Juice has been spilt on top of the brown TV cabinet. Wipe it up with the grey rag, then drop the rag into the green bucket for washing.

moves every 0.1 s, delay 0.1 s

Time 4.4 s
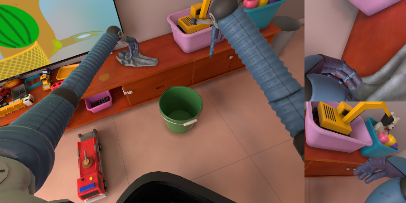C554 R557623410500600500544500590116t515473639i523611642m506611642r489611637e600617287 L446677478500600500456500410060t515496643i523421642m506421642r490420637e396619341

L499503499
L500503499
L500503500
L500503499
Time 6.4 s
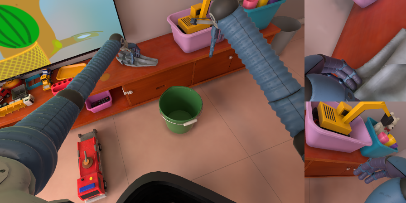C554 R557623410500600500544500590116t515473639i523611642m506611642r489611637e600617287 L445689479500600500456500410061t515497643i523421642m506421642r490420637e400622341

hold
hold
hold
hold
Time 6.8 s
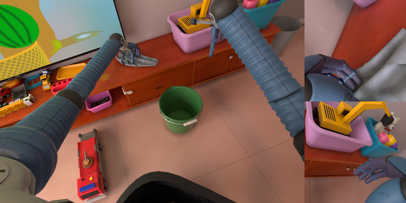C554 R557623410500600500544500590116t515473639i523611642m506611642r489611637e600617287 L445688478500600499456500410060t515496643i523421642m506421642r490420637e400622341

Lt500498500i500502500m500502500r500502500
L500498499t500495500i500505500m500505500r500505500
L500499499r500505500
Lt500495500i500505500m500505500r500505500
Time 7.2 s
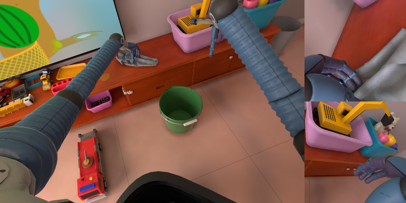C554 R557623410500600500544500590116t515473639i523611642m506611642r489611637e600617287 L445688478500600500456500410053t515493644i523424642m506425642r490424637e400622341

Lt500495500i500505500m500505500r500505500
Lt500495500i500505500m500505500r500505500
L501500499501501500500t500495500i500505500m500505500r500505500
Lt500495500i500505500m500505500r500505500
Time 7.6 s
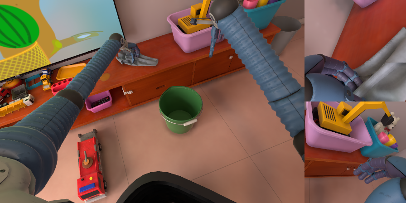C554 R557623410500600500544500590116t515473639i523611642m506611642r489611637e600617287 L445688478500600499455500410041t515487644i523431642m506431642r490430637e400622341

L501499499t500495500i500505500m500505500r500505500
L500499499t500495500i500505500m500505500r500505500
Lt500495500i500505500m500505500r500505500
Lt500495500i500505500m500505500r500505500
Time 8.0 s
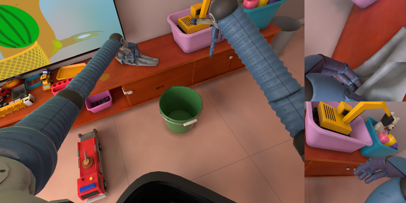C554 R557623410500600500544500590116t515473639i523611642m506611642r489611637e600617287 L445688478500600500455500411030t515482644i523437642m506437642r490436637e400622341

L501498499t500495500i500505500m500505500r500505500
Lt500495500i500505500m500505500r500505500
Lt500495500i500505500m500505500r500505500
L500499499t500495500i500505500m500505500r500505500
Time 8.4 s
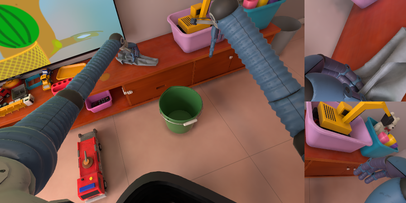C554 R557623410500600500544500590116t515473639i523611642m506611642r489611637e600617287 L445688478500600500455500411020t514478644i523443642m506443642r490442637e400622341

Lt500495500i500505500m500505500r500505500
Lt500495500i500505500m500505500r500505500
Lt500495500i500505500m500505500r500505500
L501498499t501495500i500505500m500505500r500505500
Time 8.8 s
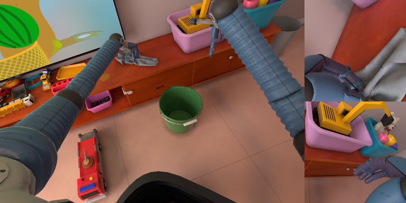C554 R557623410500600500544500590116t515473639i523611642m506611642r489611637e600617287 L445688478500600500455500411009t514474644i523450642m506450642r490449638e400622341

Lt501495500i500505500m500505500r500505500
Lt501495500i500505500m500505500r500505500
L500499499t500495500i500506500m500505500r500505500
hold
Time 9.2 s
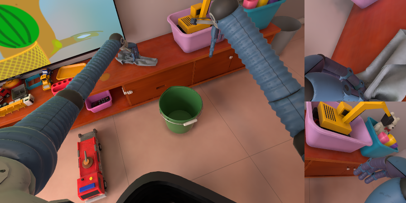C554 R557623410500600500544500590116t515473639i523611642m506611642r489611637e600617287 L445688478500600500455500411001t515471644i523455643m506455643r490456638e400622341

Lt500497500i499503499m500502499
L500498499t501480498i496510494m500506496
Lt503464495i494517490m499510494
Lt504455491i493521487m499512493
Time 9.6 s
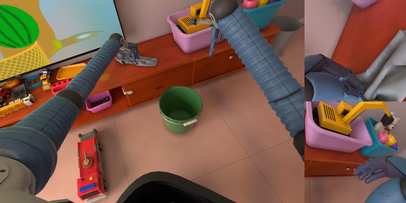C554 R557623410500600500544500590116t515473639i523611642m506611642r489611637e600617287 L445688478500600500455500411000t514470644i523456643m506456643r490458638e400622341

hold
L500499499
hold
Lt505457490
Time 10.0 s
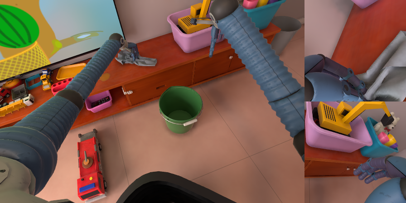C554 R557623410500600500544500590116t515473639i523611642m506611642r489611637e600617287 L445688478500600500455500411000t514468644i524457643m504456643r490458638e400622341

hold
hold
hold
hold
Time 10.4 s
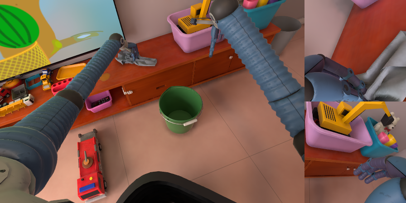C554 R557623410500600500544500590116t515473639i523611642m506611642r489611637e600617287 L445688478500600500455500411000t513468644i524457643m504456643r490458638e400622341

hold
hold
hold
hold
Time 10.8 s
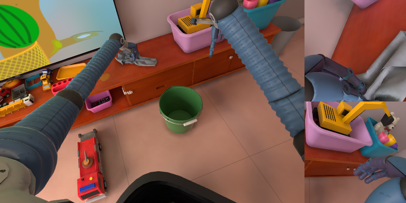C554 R557623410500600500544500590116t515473639i523611642m506611642r489611637e600617287 L445688478500600500455500411000t513468644i524457643m504456643r490458638e400622341

hold
hold
L498492497
L494482495
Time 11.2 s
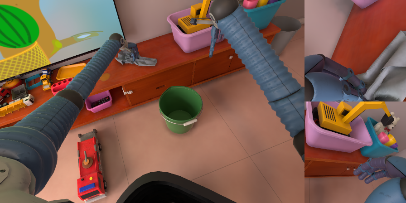C554 R557623410500600500544500590116t515473639i523611642m506611642r489611637e600617287 L445688478500600500455500411000t513468644i524457643m504456643r490458638e400622341

L489468492
L485457489
L482451488
L481449487
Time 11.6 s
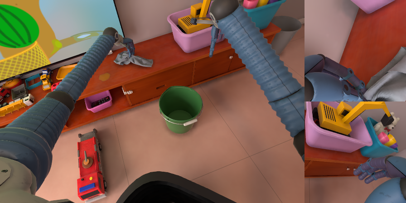C554 R557623410500600500544500590116t515473639i523611642m506611642r489611637e600617287 L440674475500600501455501411000t513468644i524457643m504456643r490458638e391620338

L481448487
L480447486
L475452483
L468459479
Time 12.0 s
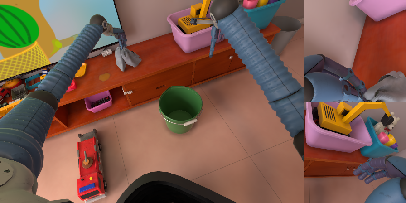C554 R557623410500600500544500590116t515473639i523611642m506611642r489611637e600617287 L432653469500600501455501411000t513468644i524457643m504456643r490458638e378614335

L462470475
L457481472499500500500
L454491470
L454499470e461484470
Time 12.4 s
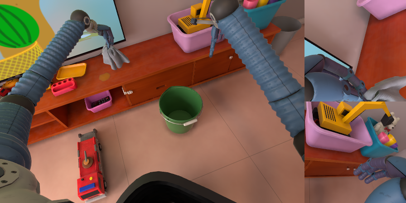C554 R557623410500600500544500590116t515473639i523611642m506611642r489611637e600617287 L415643459500600501455500411000t513468644i524457643m504455643r490458638e362607327

L457511471e466488470
L462522475
L475538483
L488547491
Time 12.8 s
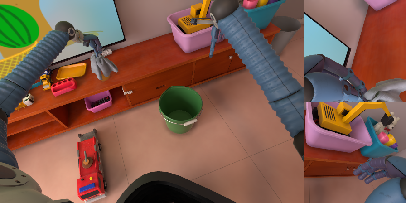C554 R557623410500600500544500590116t515473639i523611642m506611642r489611637e601617287 L398650448500600500455500411000t513468644i524457643m504455643r490458638e346601313

L496553496
R501498499 L499553498
L500550499
R501498499 L500545499
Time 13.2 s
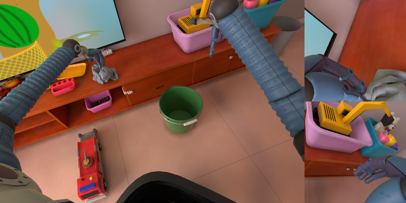C554 R557623410500600500544500590116t515473639i523611642m506611642r489611637e601617287 L396673446500600499455500411000t513468644i524457643m504455643r490458638e348610309

L501534499
R500498499 L501522498
L500508499
L500501499
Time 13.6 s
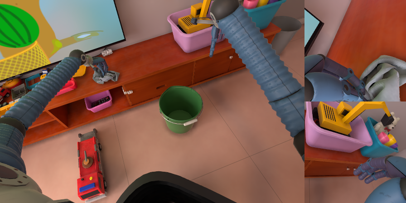C554 R557623410500600500544500590116t515473639i523611642m506611642r489611637e601617287 L396686446500600500455500411000t513468644i524457643m504455643r490458638e353617309

hold
hold
hold
hold
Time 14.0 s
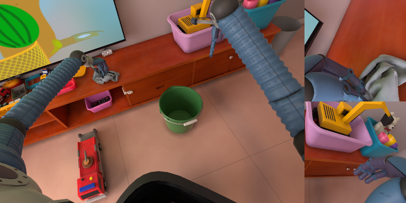C554 R557623410500600500544500590116t515473639i523611642m506611642r489611637e600617287 L396687446500600500455500411000t513468644i524457643m504455643r490458638e354617309

hold
hold
hold
hold
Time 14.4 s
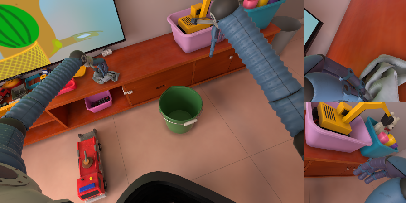C554 R557623410500600500544500590116t515473639i523611642m506611642r489611637e600617287 L396687446500600500455500411000t513468644i524457643m504455643r490458638e354617309

L499498496
L496499491
L500499487
L508499486
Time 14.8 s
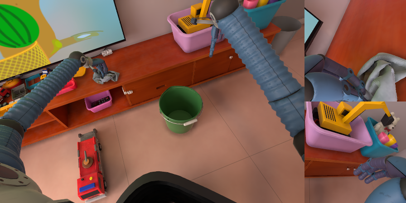C554 R557623410500600500544500590116t515473639i523611642m506611642r489611637e600617287 L395688445500600500455500411000t513468644i524457643m504455643r490458638e352617307

L516500492
L521500502
L518501513
L510502521m501513492
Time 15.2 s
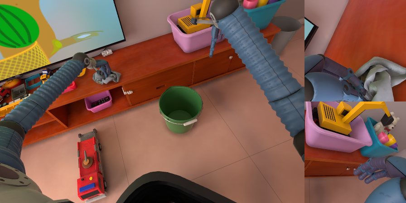C554 R557623410500600500544500590116t515473639i523611642m506611642r489611637e600617287 L401688442500600500455500411000t513468644i524457643m504456643r490458638e353618306

L499501525
L489500524m499514492
L480500517i492522488
L473500508t504456490
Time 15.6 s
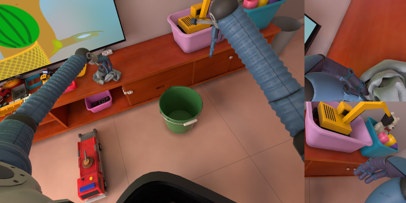C554 R557623410500600500544500590116t515473639i523611642m506611642r489611637e600617287 L401688453500600499455500411000t514468644i524457643m507455643r490458638e360620314

L470500497i492522487
L472500486
L479500477
L488500470
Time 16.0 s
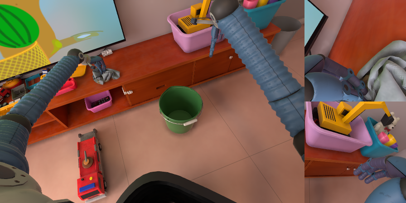C554 R557623410500600500544500590116t515473639i523611642m506611642r489611637e600617287 L391688452500600500455500411000t513467644i524457643m506454643r490458638e357617313

L500500469
L512501471
L523501479
L530501488
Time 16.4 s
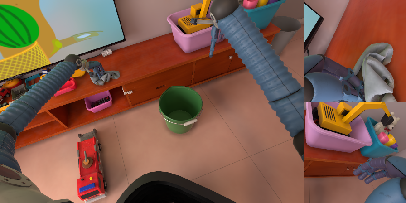C554 R557623410500600500544500590116t515473639i523611642m506611642r489611637e600617287 L391688440500600500455500411000t513467644i524457643m506454643r490458638e348615303

L532501500
L531501512
L523501523
L513501530
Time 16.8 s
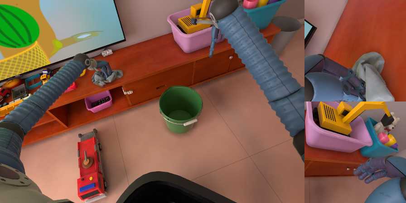C554 R557623411500600500544500590116t515473639i523611642m506611642r489611637e600617288 L404688442500600500455500411000t513467644i524457643m506455643r490458638e352618305

L499500531
R500498499 L486500529
L474500521
L466500510
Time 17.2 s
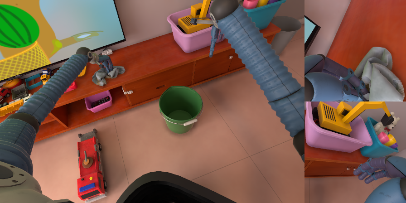C554 R557623410500600500544500590116t515473639i523611642m506611642r489611637e600617287 L402688454500600499455499411000t513467644i524457643m506454643r490458638e361620315

L463500496
L465500483
L474500472
L486500465
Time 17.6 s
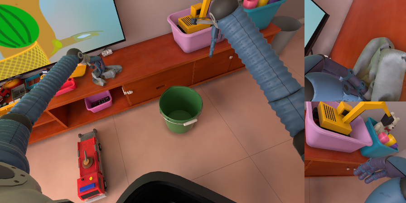C554 R557623410500600500544500590116t515473639i523611642m506611642r489611637e600617287 L388688451500600500455500411000t513467644i524457643m506454643r490458638e357617313

R501498499 L501501463
L515501465
L528501474
L537501486
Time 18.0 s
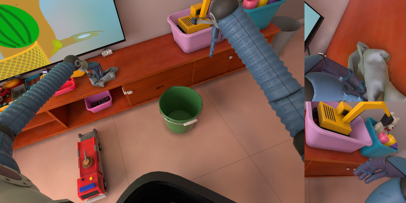C554 R557623410500600500544500590116t515473639i523611642m506611642r489611637e600617287 L389688439500600500455500411000t513467644i524457643m506454643r490458638e347615302

L539501501
L537501516
L527501528
L516501536
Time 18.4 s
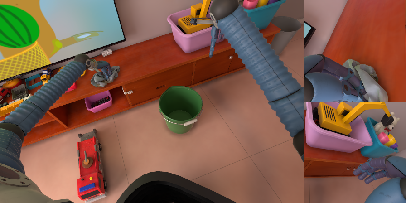C554 R557623411500600500544500590116t515473639i523611642m506611642r489611637e600617288 L405688441500600500455500411000t513467644i524457643m506455643r490458638e352619305

L499500538
R500498499 L483500535
L469500524
L460500511
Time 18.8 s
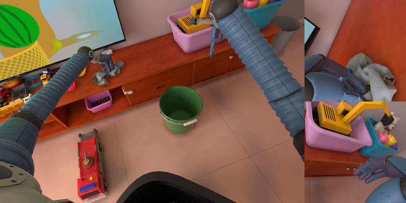C554 R557623410500600500544500590116t515473639i523611642m506611642r489611637e600617287 L403688456500600499455499411000t513467644i524457643m506454643r490458638e363621317

L456500495
L459500480
L469500467
L483500459
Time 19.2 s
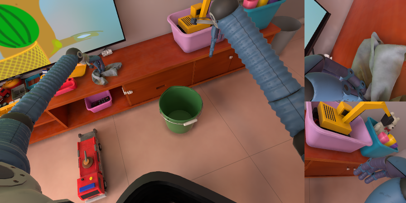C554 R557623410500600500544500590116t515473639i523611642m506611642r489611637e600617287 L386688452500600500455500411000t513467644i524457643m506454643r490458638e358617314

R501498499 L501500457
L519501460
L533501472
L542501486
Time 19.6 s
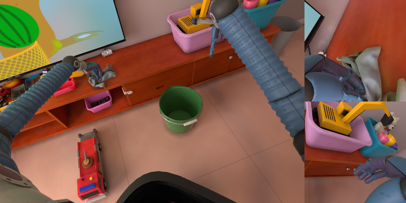C554 R557623410500600500544500590116t515473639i523611642m506611642r489611637e600617287 L389688437500600501455500411000t513467644i524457643m506454643r490458638e346614301

L544502503
L541502518
R501499499 L530501531
L517501540
